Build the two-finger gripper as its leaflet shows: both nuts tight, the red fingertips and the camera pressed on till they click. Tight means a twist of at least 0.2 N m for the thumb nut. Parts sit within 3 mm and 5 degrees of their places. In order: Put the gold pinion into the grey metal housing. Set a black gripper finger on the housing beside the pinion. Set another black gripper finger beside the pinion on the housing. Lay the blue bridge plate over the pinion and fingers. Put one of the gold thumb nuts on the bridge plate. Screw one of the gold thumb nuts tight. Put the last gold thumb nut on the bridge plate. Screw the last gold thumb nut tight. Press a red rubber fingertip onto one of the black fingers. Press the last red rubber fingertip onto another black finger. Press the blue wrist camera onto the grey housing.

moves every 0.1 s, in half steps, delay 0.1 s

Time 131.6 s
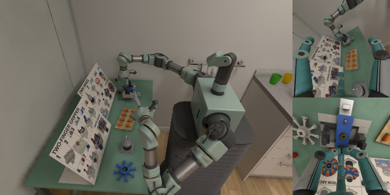C538 R460696538500600499467499406005t500490646i509506647m490505647e531641543 L497647419482523596598514515142t500582647i571459647m429459647e522693330

R502496498502370500500
R502496498500370500500
R504496498500368500500
R504496498500368500500
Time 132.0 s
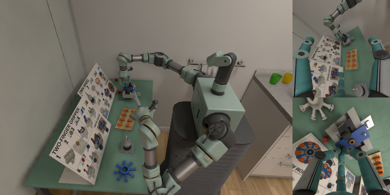C538 R460696538500600500546500411005t500490647i509506647m491505647e531639543 L497647419482523596598514515142t500582647i571459647m429459647e522693330

R502496498500368500500
R502498498500370500500
R502496498500370500500
R504496498500370500500
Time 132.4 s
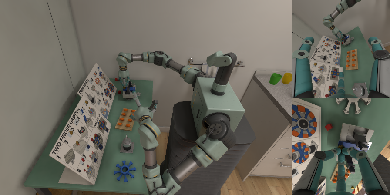C538 R460696538500600500596499473005t500490647i509506647m491505647e531636542 L497647419482523596598514515142t500582647i571459647m429459647e522693330

R504496498500368500500
R502496498500368500500
R502498498500368502500
R502498498500372500500
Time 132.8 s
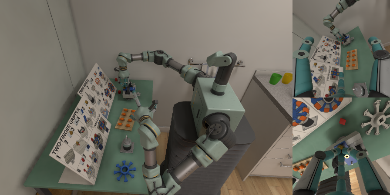C538 R460696538501600500585499552005t500490647i509506647m491505647e531634542 L497647419482523596598514515142t500582647i571459647m429459647e522693330

R504500500500388500500
R502500498500414500500
R504506498500472500500
R502508498500530500500
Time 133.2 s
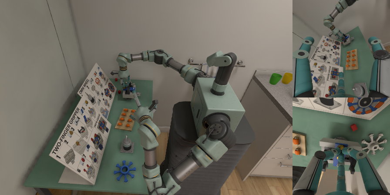C538 R460697538500600500540499592005t500490647i509506647m491505647e531633542 L497647419482523596598514515142t500582647i571459647m429459647e522693330

R504508498500584500500
R504508498500614500500
R504508500500628500500t500499500
R504508500500632500500
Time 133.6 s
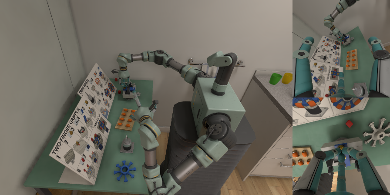C538 R460697538500600500576500565004t500491646i509505647m492506646e531634542 L497647419482523596598514515142t500582647i571459647m429459647e522693330

R504508500500634500500t500498500m499499500
R502506498500634500500e492524497
R502506498498634500500
R502506498498634500500t500499501
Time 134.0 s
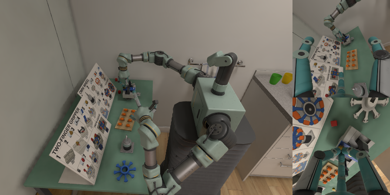C538 R460697538500600500600500499004t500490646i509504646m492506646e531636542 L497647419482523596598514515142t500582647i571459647m429459647e522693330

R504506498498634500500t500500501m499499501
R504506498500634498500t500501500i499503501
R504506498500634498500
R502506498500634498500i499504501
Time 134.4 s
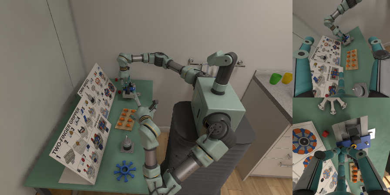C538 R460697538500600500560500420004t500489647i509503646m492505646e531639543 L497647419482523596598514515142t500582647i571459647m429459647e522693330

R502506498500634500500i499505501m498499501
R502506498500634500500
R502506498500634500500i499506501m497500501
R502506498500634500500
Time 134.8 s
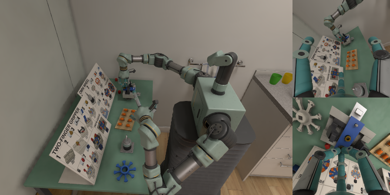C538 R460697538500600500482500402004t500489647i509503646m492505646e531641543 L497647419482523596598514515142t500582647i571459647m429459647e522693330

R502506498500634500500i498507502
R502506498500634500500m496500502
R500506498500634500500t500501500i499508502
R500506500500630500500
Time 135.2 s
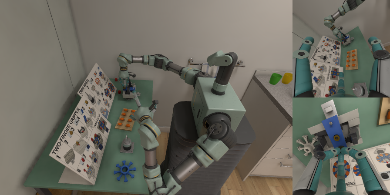C538 R461697537500600500416499446003t500489647i508503646m491504646e531644543 L497647419482523596598514515142t500582647i571459647m429459647e522693330

R500506500500616500500i500509501
R502506502500594500500t500502499m497502502
R502506502500558500500
R502506500500528500500t500503499i503504502
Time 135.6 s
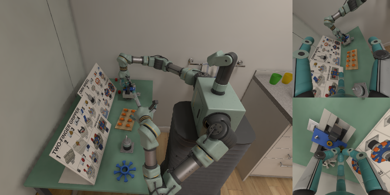C538 R460697537499600500400499509004t500489647i507508646m492504646e531646543 L497647419482523596598514515142t500582647i571459647m429459647e522693330

Ri503503502m496503502
Rt500503498
Ri503502502
R502506500502496498500t500503498i504501502
R502498502502472498500
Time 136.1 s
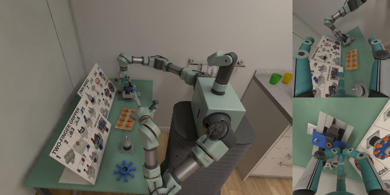C538 R460697537499600500401499516005t500489647i506508646m492504646e531647543 L497647419482523596598514515142t500582647i571459647m429459647e522693330

R502492502502442500500i505500502m496504502
R502490502500406500500t500504498
R504492500500380500500t500500501i504499501m499502501
R504494498500364500500t500498501i502498500m502499499
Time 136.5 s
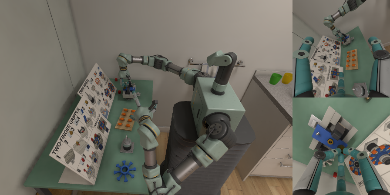C538 R460697538500600500401500485007t500492645i510508648m488507648e531645543 L497647419482523596598513515142t500582647i571459647m429459647e522693330

R504496498500360500500i499497499m503498499
R502496498500358500500i497498499
R502496498500360500500
R502496498500358500500
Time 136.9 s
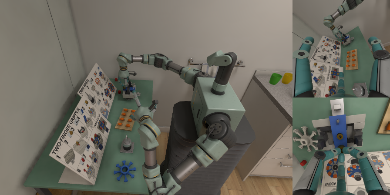C538 R460697538500600500438500422007t500490646i511506647m490506647e531642543 L497647419482523596598514515142t500582647i571459647m429459647e522693330

R502496498500360500500
R502496498500358500500
R502496498500360500500
R504496498500358500500
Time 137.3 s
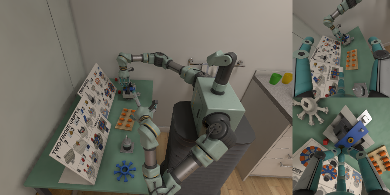C538 R460697538500600500531500405005t500490646i509505647m491506647e531639543 L497647419482523596598514515142t500582647i571459647m429459647e522693330

R504496498500360500500
R504496498500358500500
R502496498500360500500
R502496498500358502500
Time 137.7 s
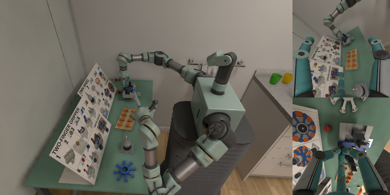C538 R460697538501600500593499463005t500490646i509505647m491506647e531636542 L497647419482523596598514515142t500582647i571459647m429459647e522693330

R502498498500360500500
R504498500500358500500
R504496498500360500500
R504496498500358500500
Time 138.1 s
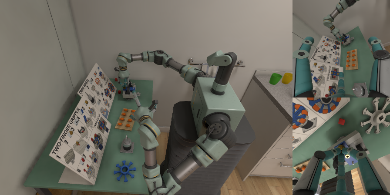C538 R460697538501600500587499548005t500490646i509505647m491506647e531634542 L497647419482523596598514515142t500582647i571459647m429459647e522693330

R502496498500358500500
R502496498500358500500
R502498498500362500500
R502500498500380500500
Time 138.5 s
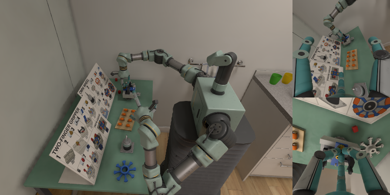C538 R460697538500600500518500598005t500490646i509505647m491506647e531632542 L497647419482523596598514515142t500582647i571459647m429459647e522693330

R502502498500408500500
R502506498500468500500
R504510498500530500500
R504510498500588500500
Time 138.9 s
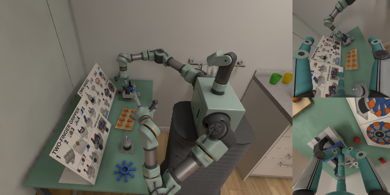C538 R460697538500600501460499592004t500490646i509505647m491505647e531631542 L497647419482523596598514515142t500582647i571459647m429459647e522693330

R504510498500620500500m500499500
R504510500498636500500
R504508500498640500500m499498500
R504508498498642500500
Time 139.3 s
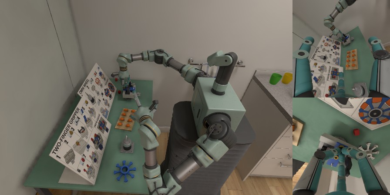C538 R460697538500600501511499599004t500490646i509505647m492506646e531633542 L498647419482523596598514515142t500582647i571459647m429459647e522693330

R502508498500642498500e492524495
R502508498500642498500i501501500m499497500
R502508498500642498500
R504508498500642500500t500499501
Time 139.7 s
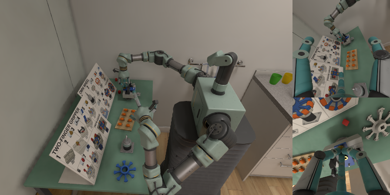C538 R460697538500600500588500547004t500490646i509505646m492506646e531635542 L497647419482523596598514515142t500582647i571459647m429459647e522693330

R504508500500638500500i500501501m498498501
R504508500500622500500
R504508500500600500500m498499501
R504508500500562500500i500502501
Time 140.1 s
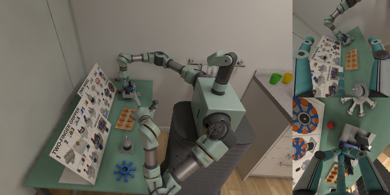C538 R460697538500600500594500467003t500491646i509504646m492504646e531637543 L497647419482523596598514515142t500582647i571459647m429459647e522693330

R504508500500530498500t500498501m497500501
Ri499503501
Rt500497501
Rm497501501
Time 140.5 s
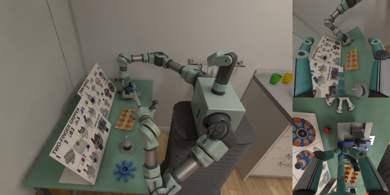C538 R460697538500600500582500443003t500491646i509504646m492504646e531638542 L497647419482523596598514515142t500582647i571459647m429459647e522693330

R504506498500502500500t500492501i503506501m493503501
R504500500500504500500t500482501i512511501m485509501
R504492500t500480501i515513501m482510501
R506488500t500491500i516513501m483510501
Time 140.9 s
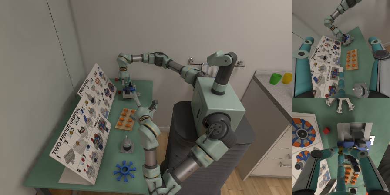C538 R460698538500600500582500442019t500479647i513508646m485507646e531638543 L497647419482523596598514515142t500582647i571459647m429459647e522693330

R506486498t500500499i507504500m495504500
Rt500504500i500498500m503500500
Rt500503500i497495500m505498500
Ri497496500m504498500
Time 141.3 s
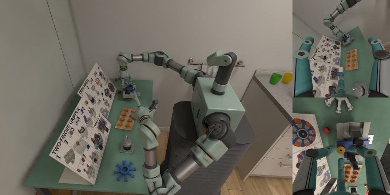C538 R461696538500600500581500442036t500476647i523515647m477513647e531637543 L497647419482523596598514515142t500582647i571459647m429459647e522693330

R500498498
R502504498
R502510498
R504514498
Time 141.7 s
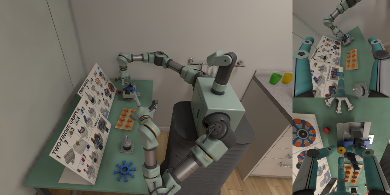C538 R460697538500600500581500442031t500476647i521512647m479512647e531637543 L497647419482523596598514515142t500582647i571459647m429459647e522693330

R504514498
R502512498
R502510500
hold
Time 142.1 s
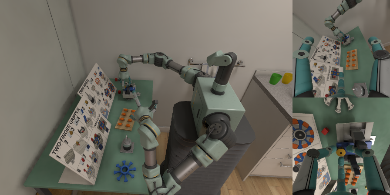C538 R460700538500600500581500442031t500476647i521512647m479512647e531639543 L497647419482523596598514515142t500582647i571459647m429459647e522693330

hold
hold
Rt500505500i496498500m504498500
hold
Rt500506500i496497500m504498500
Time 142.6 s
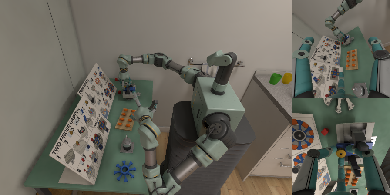C538 R460701538500600500581500442027t500479647i519511647m481511647e531640543 L497647419482523596598514515142t500582647i571459647m429459647e522693330

Rt500505500i496497500m502499500
Rt500501500i496497500m500500499
Ri498499500
Rt500510495i489494494m512493494
Rt500518491i481489488m521488489
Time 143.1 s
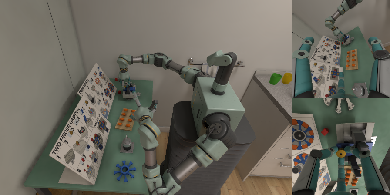C538 R461701538500600500581500442021t500482647i515509647m482510646e531639543 L497647419482523596598514515142t500582647i571459647m429459647e522693330

Rt500519491i480488487m522487488
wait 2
Rt500517491
R504496498500504500500i480488487
R504496498500520500500
R504496498500538500500t500518490i479488486m522487487
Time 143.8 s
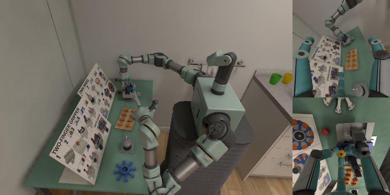C538 R460701538500600500580500440019t500484646i514508646m484510646e531640543 L497647419482523596598514515142t500582647i571459647m429459647e522693330

R504496498500550500500
R504496498500554500500m521486487
R504496498500556500500t500519490i477488485m522484486
R504496498500556500500t500522488i474487482m524483483
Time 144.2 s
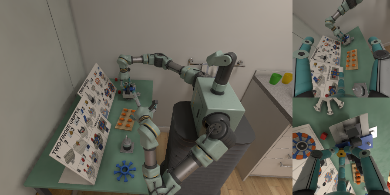C538 R460701538500600500559499419018t500484646i515507646m485511646e531640543 L497647419482523596598514515142t500582647i571459647m429459647e522693330

R502496498500552500500m524482483
R502496498500548500500t500523487i472487480m525481482
R504496498502546500500i471487480
R504496498502542500500m524480482
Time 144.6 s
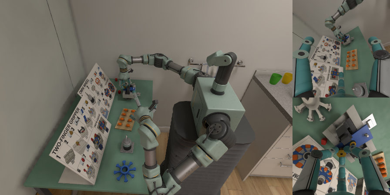C538 R460701538500600499530499405018t500484646i515507646m486511646e531641543 L497647419482523596598514515142t500582647i571459647m429459647e522693330

R504496498500530500500
hold
hold
Ri470489480m523479482
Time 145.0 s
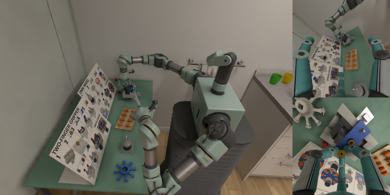C538 R460701538500600500514500401018t500484646i515506646m486511646e531642543 L497647419482523596598514515142t500582647i571459647m429459647e522693330

hold
Rt500518491i477490486m518483488
Rt500506497i491497496m507494496
Rt500499500i501500500m500501500
Rt500498500i502501500m498501500
Rt500497500i502502500m497501500
Rt500497500i503502500m497501500
R502496498
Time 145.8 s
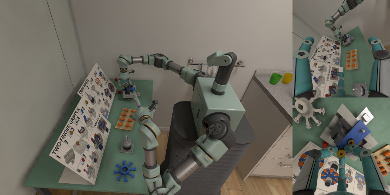C538 R461701538500600500514500401025t500480647i518508646m483513646e531642543 L497647419482523596598514515142t500582647i571459647m429459647e522693330

Rt500498500i502501500
Rt500498500i501502500m499499500
hold
Ri500502500m499498500
Rm499499500
Ri500501500
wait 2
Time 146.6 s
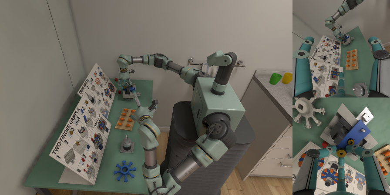C538 R461701538500600500514500401030t500477647i520511647m480512646e531642543 L497647419482523596598514515142t500582647i571459647m429459647e522693330

R502498498500484500500
R502498498500468502500
R502496498500444502500
R504496498502428502500
R504496498502416500500
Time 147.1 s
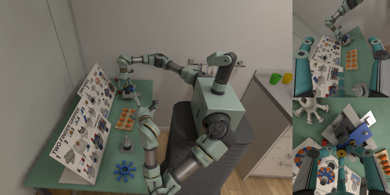C538 R460701538500600500531500405030t500477647i520511647m480512646e531641543 L497647419482523596598514515142t500582647i571459647m429459647e522693330

R502498498502416500500
R502496498500428500500
R502496498500446500500
R502496500500468500500
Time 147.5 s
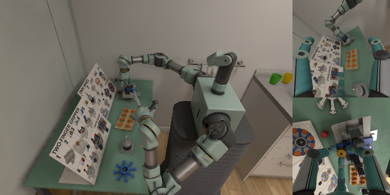C538 R460701538500600500569500428030t500477647i520511646m480512646e531640543 L497647419482523596598514515142t500582647i571459647m429459647e522693330

hold
hold
hold
Rt500505500i497498500m503498500
Ri496498500
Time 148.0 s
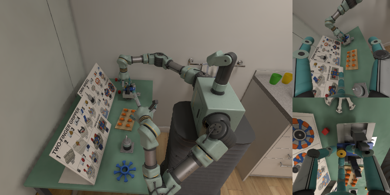C538 R460701538500600500582500443030t500477647i520511646m480512646e531639543 L497647419482523596598514515142t500582647i571459647m429459647e522693330

Rt500506500i496498500m504497500
Rt500506500i496498500m504497500
Rt500501500i499500500m501499500
R504498498t500509495i488493494m511493494
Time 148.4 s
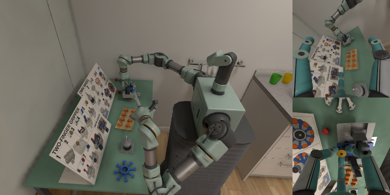C538 R460701538500600500582500442022t500483648i517510647m483510647e531639543 L497647419482523596598514515142t500582647i571459647m429459647e522693330

Rt500517490i478487486m522487486
Rt500523486i472484480m528484480
hold
Rt500519489i477487484m525487484
Rt500515493i482489489m520490489
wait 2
R504496498500518500500i481490489
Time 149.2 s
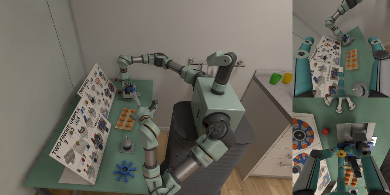C538 R460701538500600500582500442019t500484646i515508646m483509646e531639543 L497647419482523596598514515142t500582647i571459647m429459647e522693330

R504496498500534500500t500517491i480489488m522489487
R504496498500546500500t500516492i481490489m520490488
R504496498500546500500
R504496498500542500500t500517491i479491488m519487488
